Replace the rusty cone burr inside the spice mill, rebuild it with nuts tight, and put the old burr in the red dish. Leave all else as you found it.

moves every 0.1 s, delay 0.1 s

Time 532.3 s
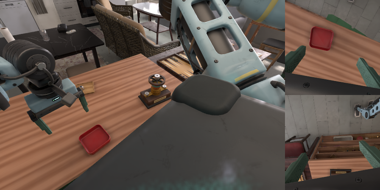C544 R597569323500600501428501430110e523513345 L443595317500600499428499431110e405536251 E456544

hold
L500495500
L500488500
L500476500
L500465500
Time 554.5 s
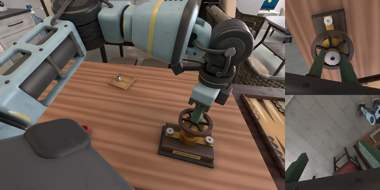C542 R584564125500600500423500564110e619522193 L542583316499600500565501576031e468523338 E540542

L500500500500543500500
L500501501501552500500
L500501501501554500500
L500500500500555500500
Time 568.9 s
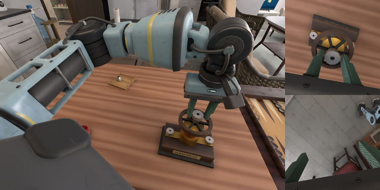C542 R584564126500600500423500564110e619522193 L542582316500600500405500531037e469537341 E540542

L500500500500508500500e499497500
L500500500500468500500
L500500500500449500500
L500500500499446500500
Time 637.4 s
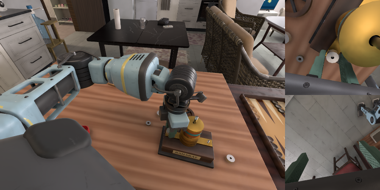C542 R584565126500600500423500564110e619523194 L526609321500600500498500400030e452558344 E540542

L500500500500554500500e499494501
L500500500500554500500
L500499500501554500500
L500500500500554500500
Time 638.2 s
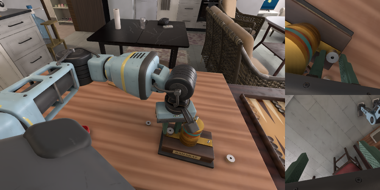C542 R584565126500600500423500564110e619523194 L526609320500600500400500507030e452556345 E540542

L500500500501554501500
L500501500500554500500
L500500500500554500500
L500500500500554500500
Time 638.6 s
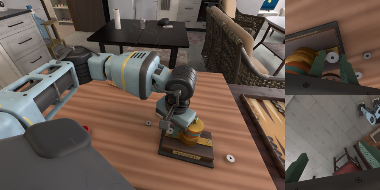C542 R584565126500600500423500564110e619523194 L526610321500600500437500577030e452554345 E540542

L500500500500554501500e502496500
L500500500501547501470
L500499500500510500500
L500500500500469500500
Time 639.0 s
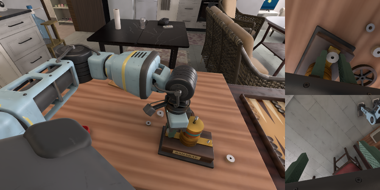C542 R584565126500600500423500564110e619523194 L526610321500600500500500600025e453553345 E540542

L500499500500449500500
L500499500500446499500e500500500
L500499500500446499500
L500499500499445499500
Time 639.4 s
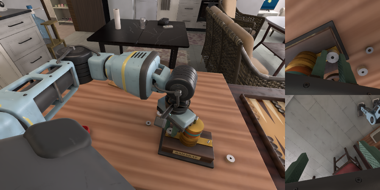C542 R584565126500600500423500564110e619523194 L526610320500600500434500575024e453554345 E540542

L500499500499445499500
L500499500499446499500e499500500
L500499500500446499500
L500499500500446499500
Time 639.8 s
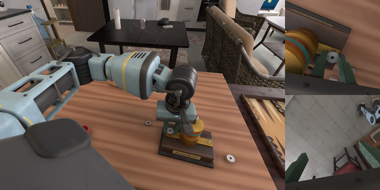C542 R584565126500600500423500564110e619523194 L526609320499600500400499503024e453555345 E540542

L500499500500446499500
L500499500500446499500
L500499500500445499500
L500499500500445499500e499500500
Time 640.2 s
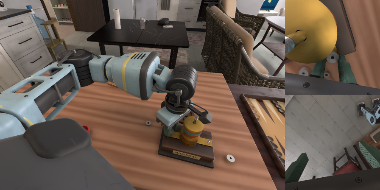C542 R584565126500600500423500564110e619523194 L526609320499600500429499430024e453556345 E540542

L500499500500446499500
L500499500500446499500
L500499500500446499500
L500499500500446500500
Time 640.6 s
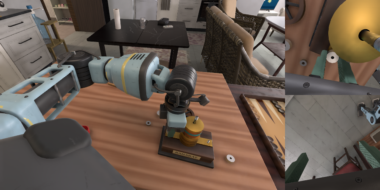C542 R584565126500600500423500564110e619523194 L526609320500600500502500400024e453558344 E540542

L500499500500445500500e501501500
L500499500500445500500
L500499500500446500500
L500499500500446499500
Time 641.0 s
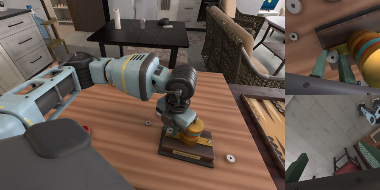C542 R584565126500600500423500564110e619523194 L526609320500600500574500432024e453559344 E540542

L500499500500446499500
L500499500499446499500e498501500
L500499500499446499500
L500499500500445499500
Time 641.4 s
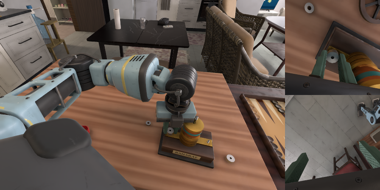C542 R584565126500600500423500564110e619523194 L526609320500600500600500506024e453561344 E540542

L500499500500445499500
L500499500500449499500
L500499500500469500500
L500499500500489500500
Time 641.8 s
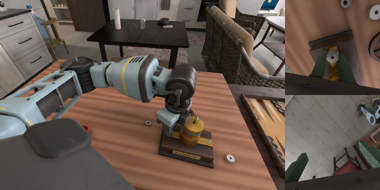C542 R584565126500600500423500564110e619523194 L526609320500600500568501573024e453563344 E540542

hold
hold
L500499500501522500510
L500499500501545500506e500494501
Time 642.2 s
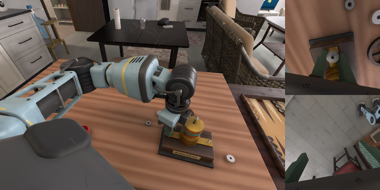C542 R584565126500600500423500564110e619523194 L526609320500600500568500573024e453563343 E540542

L500499500500554500500
L500499500500554500500
L500499500501554500500
L500500500501555500500e500494501
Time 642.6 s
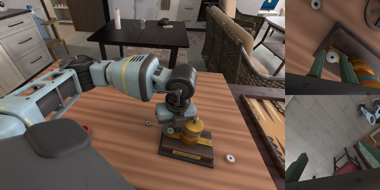C542 R584565126500600500423500564110e619523194 L526609320500600500600500503030e453561344 E540542

L500500500500555500500
L499500500500554500500
L499501501501554500500
L500500500501554500500
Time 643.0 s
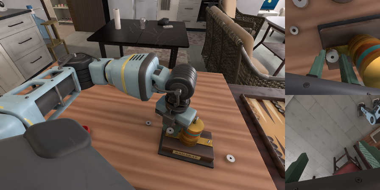C542 R584565126500600500423500564110e619523194 L526609320500600500571500429030e453559344 E540542

L500500500500554501500e501493501
L500500500500554501500
L500500500500554500500
L500500500500554500500
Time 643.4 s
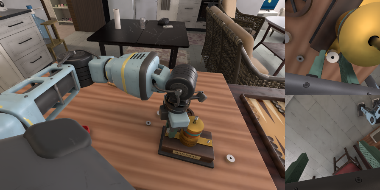C542 R584565126500600500423500564110e619523194 L526609320500600500498500400030e453557344 E540542

L500500500501554500500
L500500500501554500500
L500500500500554500500e501494500
L500500500500554501500
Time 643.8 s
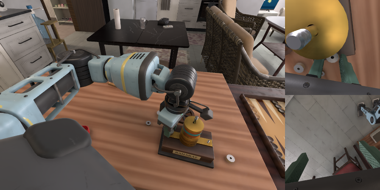C542 R584565126500600500423500564110e619523194 L526609320500600500426500433030e452557345 E540542

L500500500500554501500
L500500500500555500500
L500499500500555500500
L500500500501554500500
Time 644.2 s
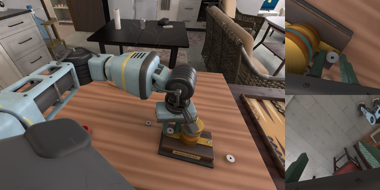C542 R584565126500600500423500564110e619523194 L526609321500600500400500508030e453555345 E540542

L501500500501554500500e500494501
L500500500500554500500
L500500500500554501500
L500500500501554501500
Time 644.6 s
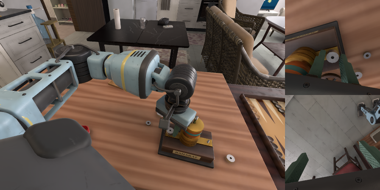C542 R584565126500600500423500564110e619523194 L526609320500600500437500577030e452553345 E540542

L500500500501554500500
L500500500500547500470
L500500500500510500500
L500500500500469500500e500499500
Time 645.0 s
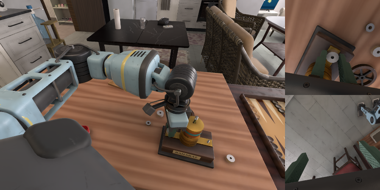C542 R584565126500600500423500564110e619523194 L526609320500600500500500600025e452553345 E540542

L500500500499449500500
L500500500499446500500
L500500500500446500500
L500500500499446499500e499500500
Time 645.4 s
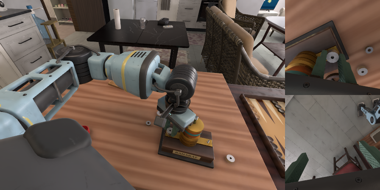C542 R584565126500600500423500564110e619523194 L526609321500600500434500575024e453554345 E540542

L500500500499446499500
L500500500500445499500
L500500500500445499500
L500500500499446499500
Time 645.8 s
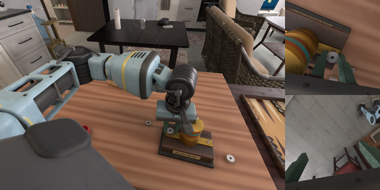C542 R584565126500600500423500564110e619523194 L526609321500600501400500503024e453555345 E540542

L500500500499446499500
L500500500500446499500e499500500
L500500500500446499500
L500500500500446499500
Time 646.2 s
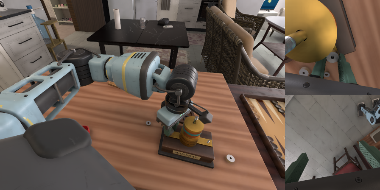C542 R584565126500600500423500564110e619523194 L526609321499600500428499430024e453556345 E540542

L500499500500445499500
L500499500500445499500
L500499500500446499500e499501500
L500499500500446500500
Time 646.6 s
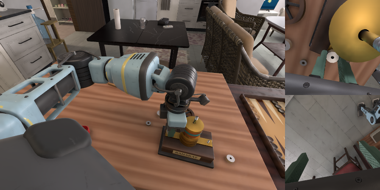C542 R584565126500600500423500564110e619523194 L526609320500600500502500400024e453558344 E540542

L500499500500446500500
L500499500500446500500
L500499500500446500500
L500499500500446499500e500501500
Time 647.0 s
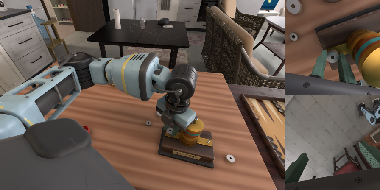C542 R584565126500600500423500564110e619523194 L526609320500600500573500432024e453559344 E540542

L500499500500445499500
L500499500500445500500
L500499500499446499500
L500499500499446499500
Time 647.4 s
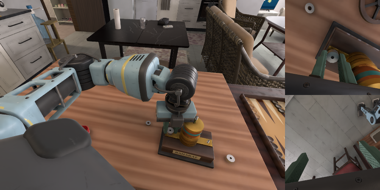C542 R584565126500600500423500564110e619523194 L526609320499600500600501507024e453560344 E540542

L500499500500446499500e499501500
L500499500500450499500
L500499500500468499500
L500499500500488500500
